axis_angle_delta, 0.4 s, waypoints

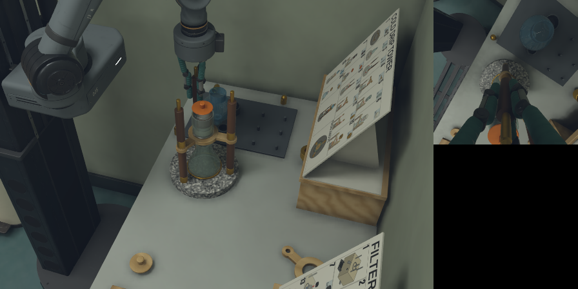R 366 124 990, 0 1 -100, 24 97 1, 21. Camera 726 -842 1852, -21 67 -72, 95 30 0

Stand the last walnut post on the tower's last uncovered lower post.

position: -0.1 0.0 0.0; gripper: 3.2
